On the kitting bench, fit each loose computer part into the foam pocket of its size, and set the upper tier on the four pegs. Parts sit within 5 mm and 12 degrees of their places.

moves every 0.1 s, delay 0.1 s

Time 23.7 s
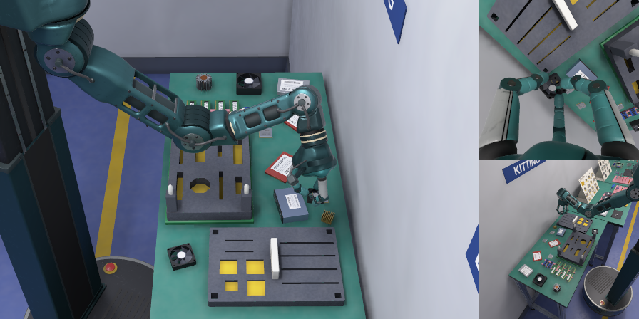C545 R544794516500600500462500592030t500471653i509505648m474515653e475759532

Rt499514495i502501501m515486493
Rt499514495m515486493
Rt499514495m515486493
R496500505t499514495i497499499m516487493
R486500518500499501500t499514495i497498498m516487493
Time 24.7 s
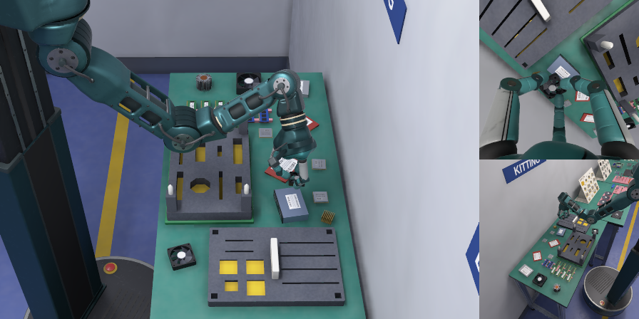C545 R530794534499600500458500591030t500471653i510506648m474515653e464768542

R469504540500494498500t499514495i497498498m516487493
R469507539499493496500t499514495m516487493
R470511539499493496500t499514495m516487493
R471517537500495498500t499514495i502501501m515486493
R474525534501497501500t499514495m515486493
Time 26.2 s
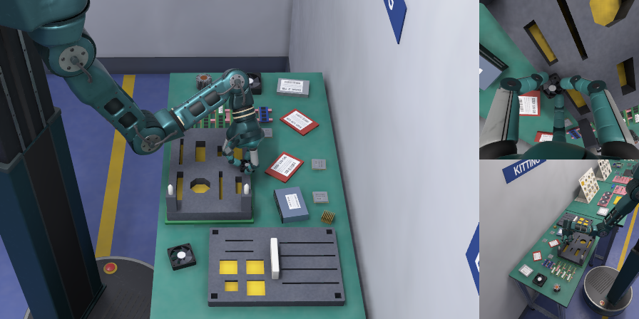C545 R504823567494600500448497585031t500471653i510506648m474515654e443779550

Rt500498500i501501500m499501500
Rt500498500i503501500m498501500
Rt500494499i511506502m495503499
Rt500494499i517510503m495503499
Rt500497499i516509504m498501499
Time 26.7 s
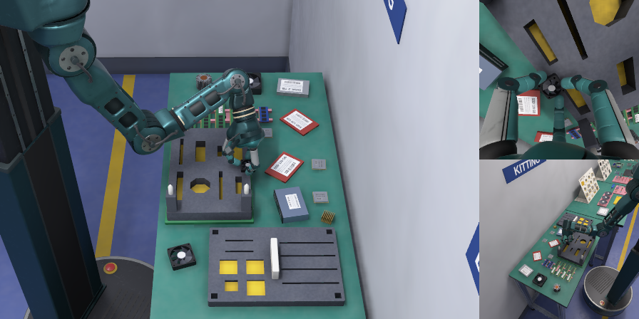C545 R504822567494600500448497585038t500467653i512507648m470517654e443779550

Rt500501500i511507503m501500500
Ri506504502m502499500
hold
hold
R501494499501495503500i502501500
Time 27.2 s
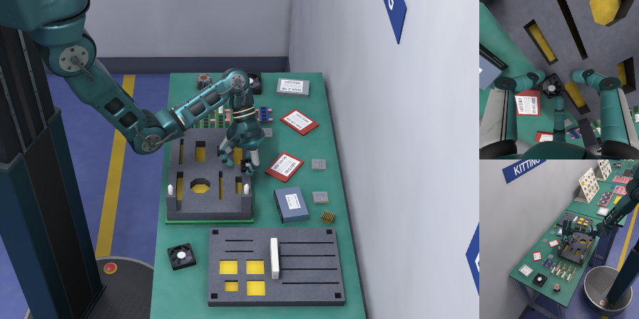C545 R504822567494600500448497585053t500465653i529517652m469518653e443779550

R501488500501490505500t500499500i502501500m499500500
R501488500501486507500
R502491500502484508500
R503492500503484508500
R503493500503484509500
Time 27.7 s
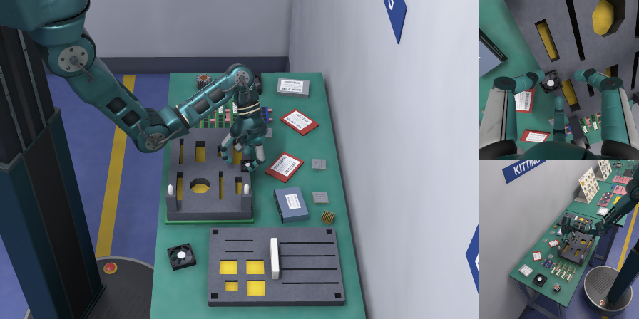C545 R504818567482598500431488572056t500464653i531518652m469518653e447777551

R504494500504484509500
R505494500505484508500
R506497500505484508500
R507499500505484508500
R507502500506484508500
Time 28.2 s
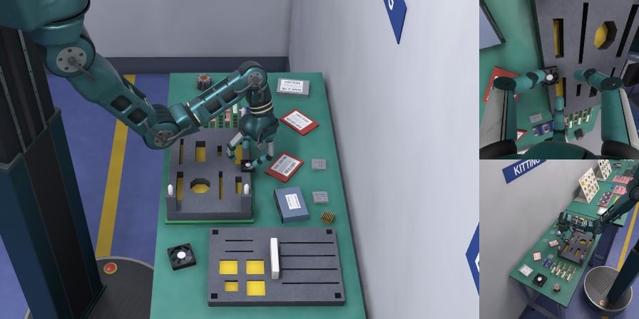C545 R506815567466594499417470546056t500464653i531518652m469518653e454773550

R506504500506485508500
R505506500507485508500
R504507500507485508500
R503507500508486508500
R501507500508487508500
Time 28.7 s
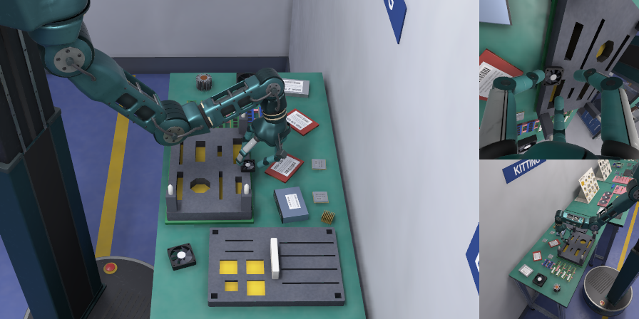C545 R509818567452588498413453517056t500464653i531518652m469518653e461769549

R501510500507489507500
R501513500506491505500
R499511499503495503500
R496507499
R493503500
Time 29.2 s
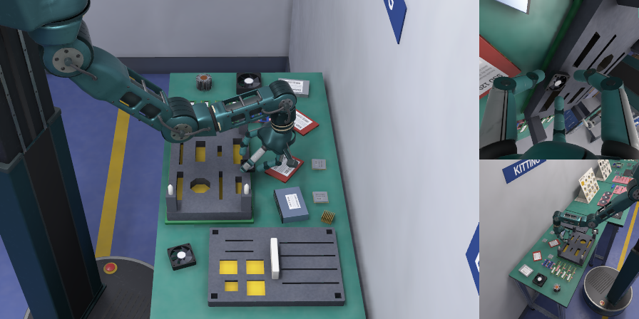C545 R508823567443582498418443498056t500464653i531518652m469518653e463767548

R492500500501500498500
R494496500501500493500
R494494500500500487500
R494492500500500485500
R493492500500500485500
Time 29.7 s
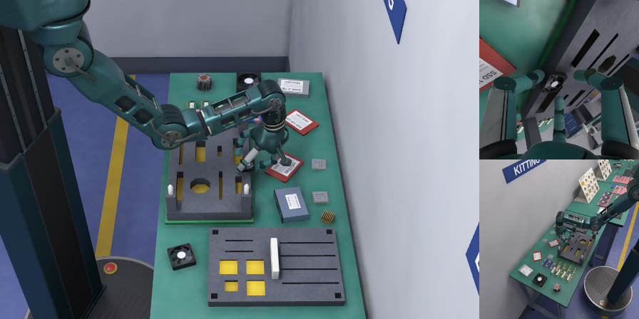C545 R505822567455589499411455498056t500464653i531518652m469518653e453775546

R492493500500500484500
R491495500500500484500
R491497500500500485500
R491498499500500485500
R490498499501500485500
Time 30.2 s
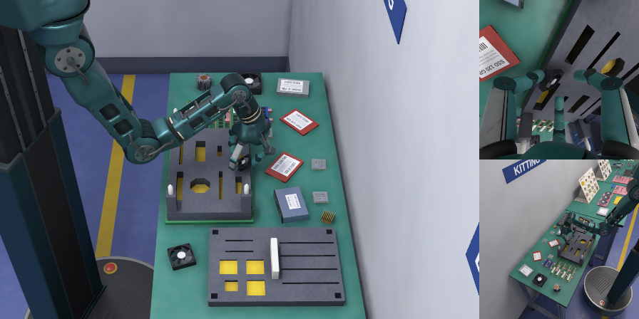C545 R502819567483599499401483497056t500464653i531518652m469518653e436783543

R490499500501500486500t500504500i498499500m503498500
R494498500500500491500t500509500i493496500m508495500
R499498500t500513500i490494500m511494500
R501498500t500513500i490494500m511494500
R501498500t500512500i489494500m511493500
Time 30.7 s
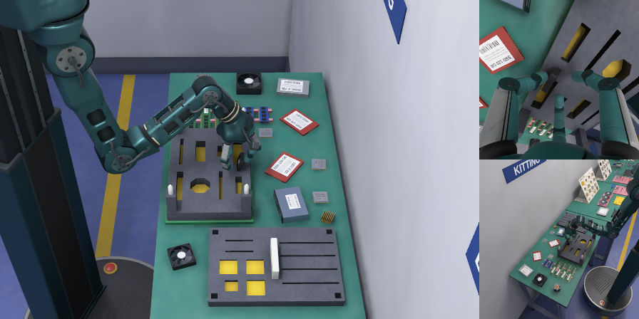C545 R499818567500600500400500497037t500474653i524514653m477514653e427785540

R500497500t500506500i491495500m505497500
R500497500t500504500i495497500m506497500
Rt500502499i498499499m503498499
R500499500t500506498i495497497m507496497
Rt500509496i491495495m510494494
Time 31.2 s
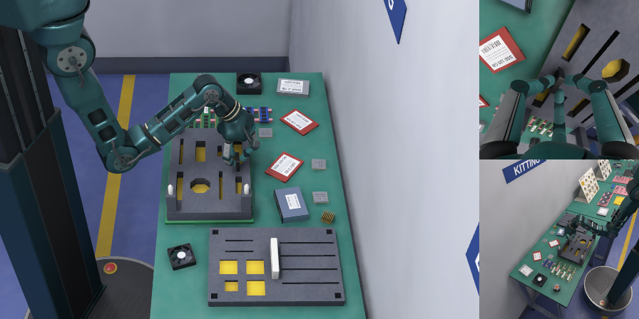C545 R499817567500600500400500497017t500483653i515509652m485508653e427785540

Rt500511495i489494494m512493493
R500499500
R500497500t500511495i494496497m508495496
R499495501m507496497
R496495508502500505500i495496498m506496497
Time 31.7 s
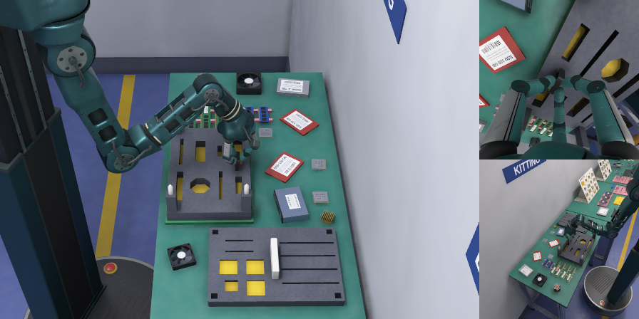C545 R499816567500600500400500497010t500484653i511506650m490506650e428785540

R492496516503500511500
R490498521503500515500
R489500522503499516500i495496497m506495497
R489500521504499515500i496495497m505495497
R490500518503500514500i496495497m505495496
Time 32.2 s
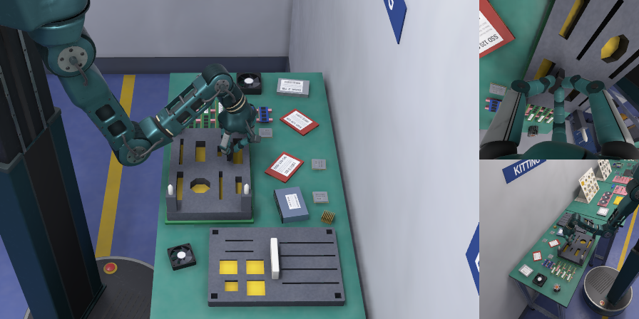C545 R494814577478597505403478496010t500484653i511506650m490506651e437782546

R494500511502500508500i496495497m505494496
Rt500512494i496495497m505494496
R499500500i497495497m505494497
Ri497495497m504494497
Ri497494497m504494497
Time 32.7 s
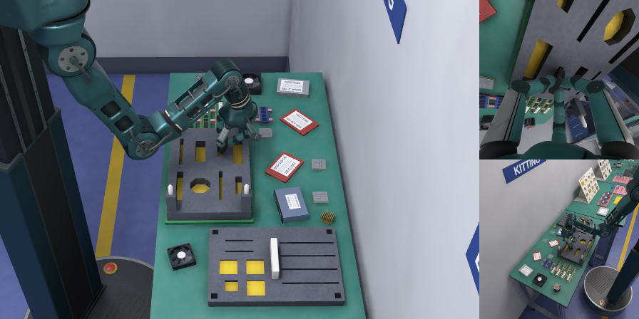C545 R491814581468595507405469495010t500484652i511506650m490506651e440781547

R498500501500499499500i497494498m504494497
R496501502500499497500i497494498m504494497
R494502502500499496500i497494498m504493497
R494501502500499495500i497494498m504493497
R495502502500499496500i497494498m503493498
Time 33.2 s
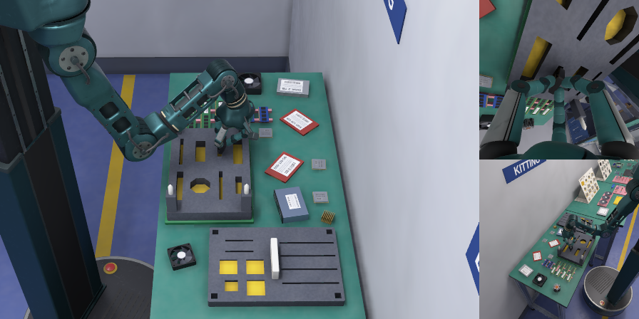C545 R490815581473596507404473494010t500484652i511506650m490506651e436782546

R497503502500499498500t500513494i498494498m503493498
R500504501i498494497m503493497
R501504499i498494498m503493497
R500503499499500500500i498494498m503493497
R500502501495500500500i498494498m503493497
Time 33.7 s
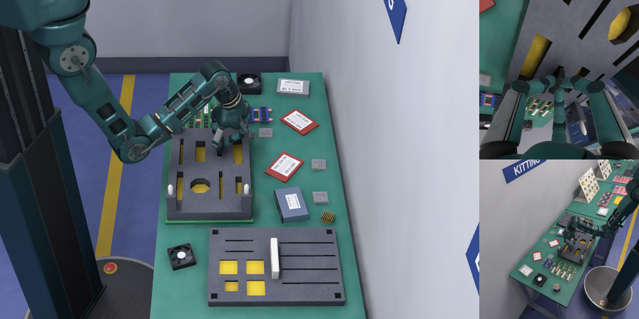C545 R489817582475597506403476493010t500485653i511506650m490506651e434783546

R501502504491500500500i498493498m502493497
R503501503i498493498m502493498
R503501501498500499500t500513493i499493498m502493498
R501501499500500496500i499493498m502493498
R497501499501500493500i499493498m502493497
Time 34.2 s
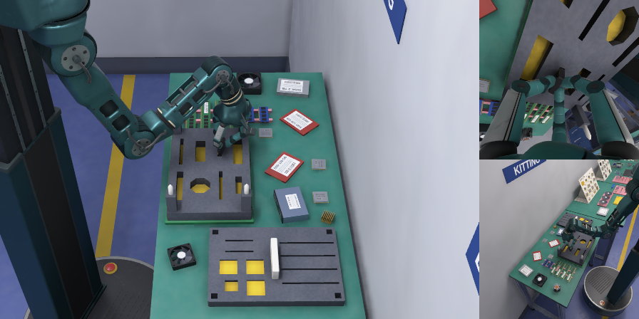C545 R490818583476597498403476495010t500485652i511506650m490506651e435782548

R495501499501500489500i499493498m502493497
R494502500500500486500i499493498m502493498
R494503500500500486500i499493498m502493498
R494504500500500487500i499493498m502493498
R495505500500500488500i499493498m502493498
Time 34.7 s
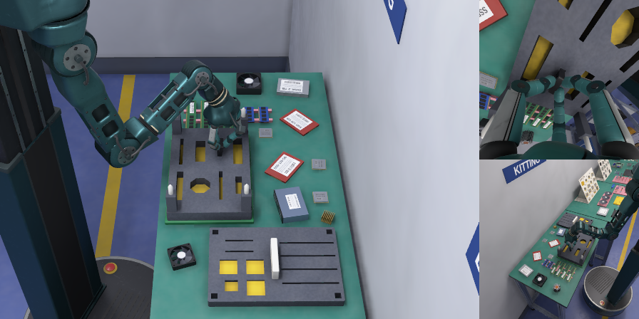C545 R488819582498600499400498495010t500485652i511506650m489506651e423786542

R496505500501500492500i499493498m502493498
R498505500i499493498m502493498
R499506500i499493498m502493498
R499506500i499493498m502493498
R500506500i499493498m502493498
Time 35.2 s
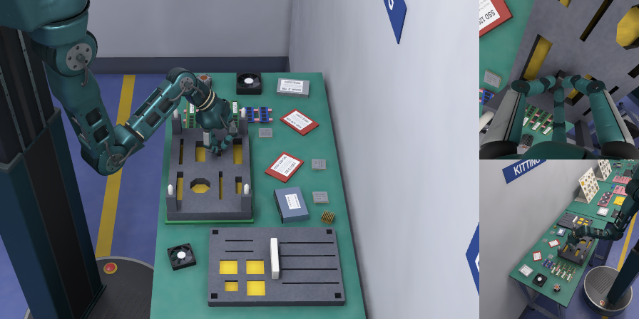C545 R486821582508600500400508495010t500485652i511506650m489506651e419786539

R500505500i499493498m502493497
R500504500i499493498m502493497
Ri499493498m502493497
R500500500i499493498m502493498
Ri499493498m502493498
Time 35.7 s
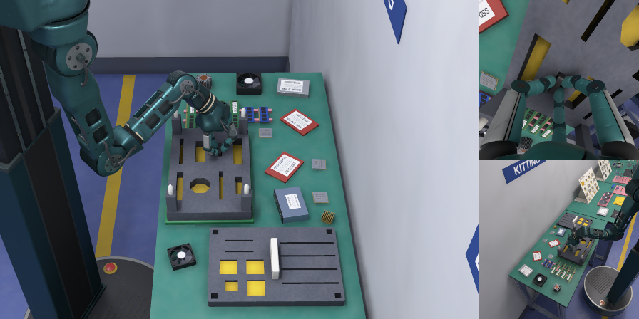C545 R486823583508600500400508495010t500485652i511506650m489506651e418786539

Rt500511495i498495499m502495499
Rt500505498i500498499m501497499
Rt500499500i501500500m500500499
Rm499501500
Rt500499499i502501500m498501500
Rt500499499i503501500m497502500
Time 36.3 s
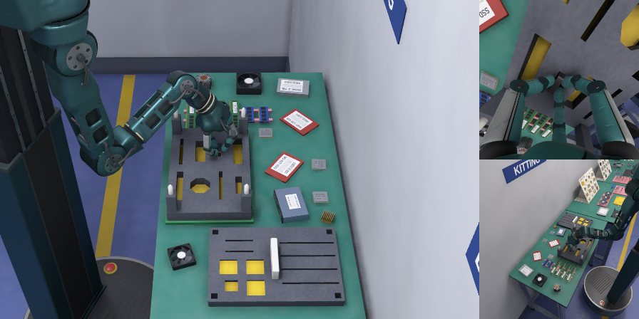C545 R486823583508600500400508495013t500482653i512507650m489507651e418787539

Rt500496499i505503500m495503500
Rt500494500i507504501m493504501
Ri506503502m494504502
hold
Ri502501501m496502501
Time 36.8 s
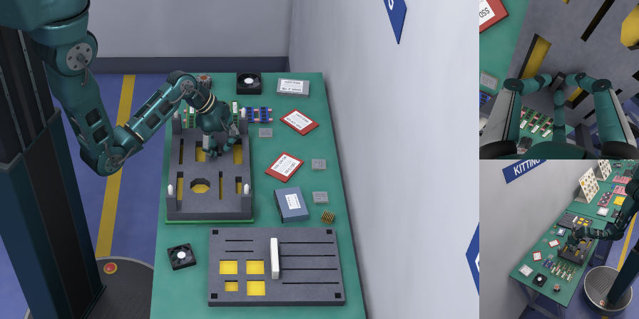C545 R486823583508600500400508495028t500476652i518511652m482510651e418786539

R500498500i502501501m496502501
R500495499t500499500i504502501m495503501
R500485490500504500500t500493500i508505501m492505501
R499475478500508500500t500488500i512507500m489506500
R498479464501512500500t500484500i514508500m486508500
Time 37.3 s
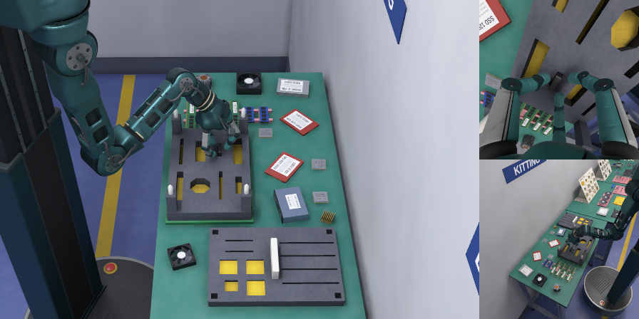C545 R486817578508600499400508501044t500470652i526515653m474515653e418787538

R496490453501514501500t500483500i515509500m485509500
R495497447501515501500t500487500i512507500
R495499447500516501500t500493500
R495500448500516501500
R495501448500517501500
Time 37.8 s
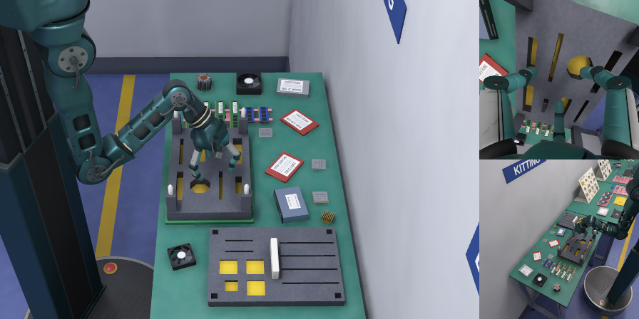C545 R484814551506600500405506529079t500452652i542524653m459524653e410787532

R494500448500517501500
R492500448500518501500
R491500450500518501500
R491500452500518501500
R490500455500518501500
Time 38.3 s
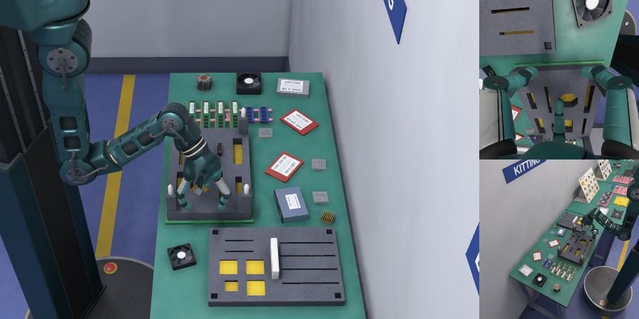C545 R480814523504600501419503559079t500452652i542524653m459524653e404787532

R489500458499518501500
R488500460499519501500
R488501462500519501500
R487503464500518501500
R487505467499518502500
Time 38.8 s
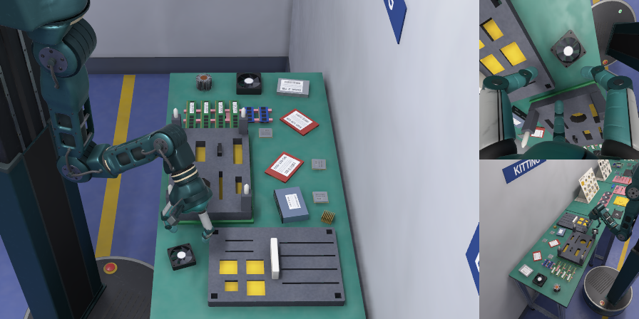C545 R474814504503600501441501581079t500452652i542524653m459524653e405787534

R488514474499518502500
R489524481499517501500
R492528490499513501500
R496524497499507500500
R499515500
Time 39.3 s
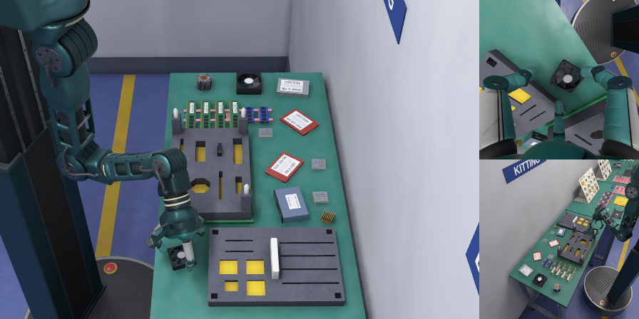C545 R468826493501600500467500595079t500452652i542524653m459524653e404787535

R500506501500501500500
hold
hold
R500504500500499500500
R500509499
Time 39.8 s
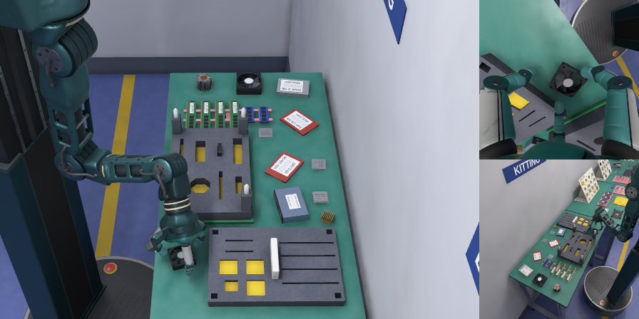C545 R468828494501600500468500595079t500452652i542524653m459524653e403787536

R500513499
R500513500
R500509500
R500505500
R500503500
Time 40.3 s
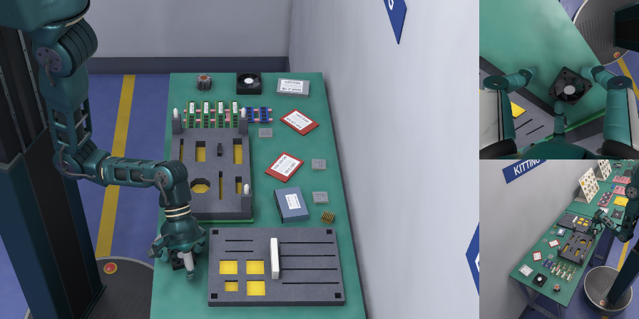C545 R468833493501600500467500595079t500452652i542524653m459524653e402787536

hold
hold
Rt500503500i498499500m503499500
Rt500508500i493496500m507496500
Rt500512500i490494500m510494500
Rt500501500i498499500m502499500
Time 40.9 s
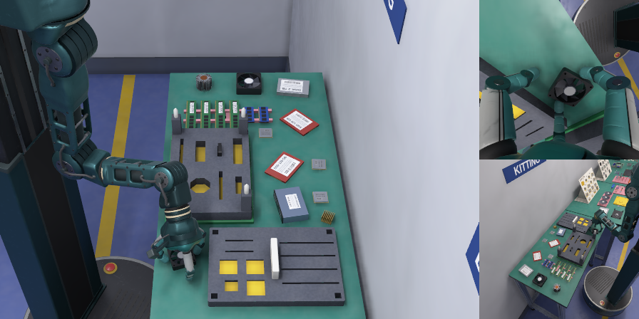C545 R468834493501600500467500595068t500459653i537522653m463521653e402787536

Rt500503499i495497499m505497499
Rt500505498i490494497m510494497
Rt500510498i485491496m515491496
Rt500508498i486492496m514492496
Rt500504499
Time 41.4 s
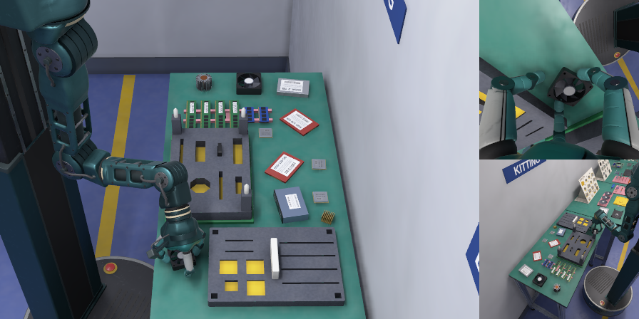C545 R468834493501600500467500595060t500468650i536521652m465520652e402787536

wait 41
R500499500
R500497500
R500494500
R500488500
R500483500
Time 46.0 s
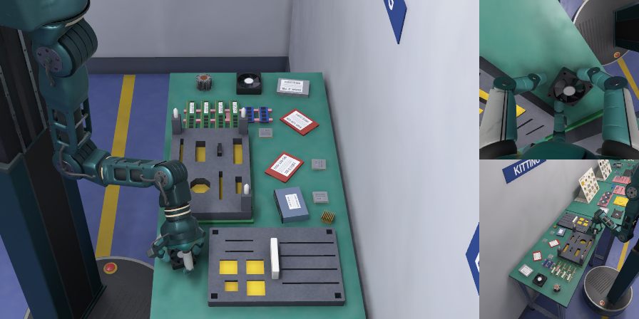C545 R468832493501600500468500595059t500469650i536521652m465520652e403787536

R500482500
R500483500
R500489500
hold
hold
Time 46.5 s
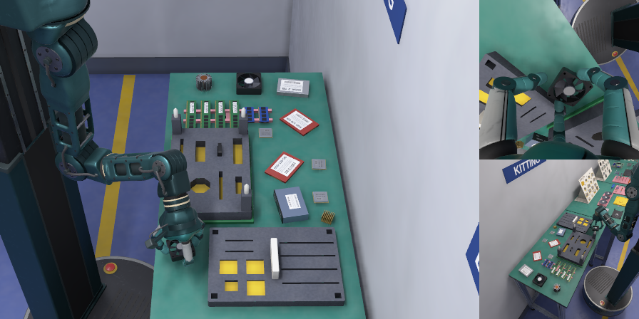C545 R468824493501600500467500595059t500469650i536521652m465520652e404787535

hold
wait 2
R501480502500495501500
R504460506500490501500
R509455514500486500500
R513459523500483500500
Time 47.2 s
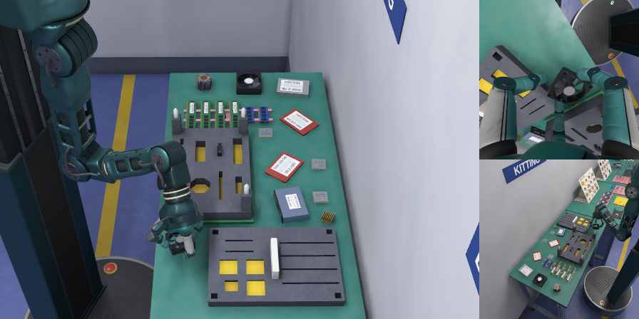C545 R469813495500600499459501591059t500469650i536521652m465520652e409787533

R518467532500482501500
R522475538501483501500
R525483541501483501500
R526489543501483500500
R526495545501482500500
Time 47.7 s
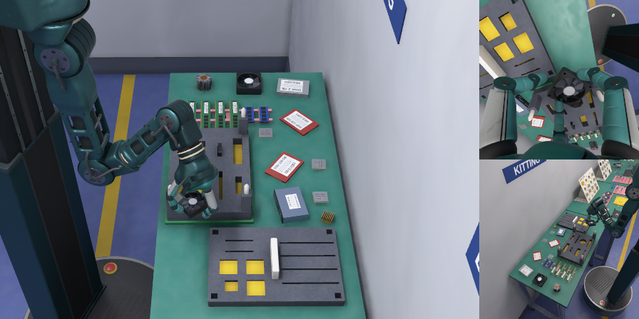C545 R480799514499600499432500573059t500469650i536521652m465520652e421786532

R526498545501483500500
R526499545501483500500
R526500545501483500500
R526502545501483500500
R527503545501482500500
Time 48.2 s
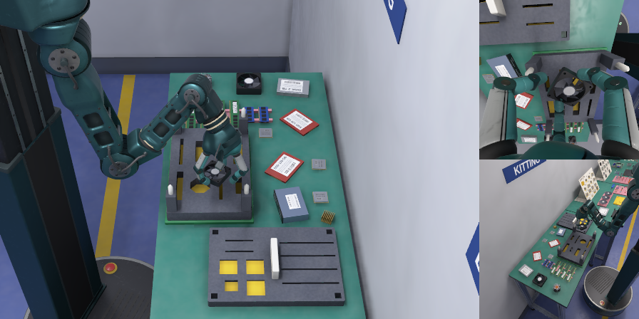C545 R494798538499600499412500548059t500469650i536521652m465520652e432784537

R526507544501482500500
R525512543502483500500
R523520539502483500500
R521528535501483500500
R516535526501484499500
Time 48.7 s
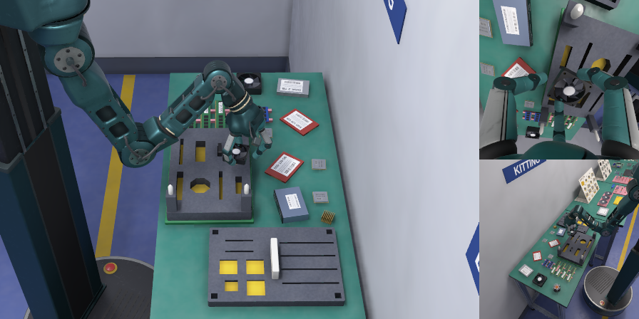C545 R507805561498600499401498516059t500469650i536521652m465520652e439782543

R510539517501485499500
R505534509501489499500
R502525503501494499500
R500516500
R500510499
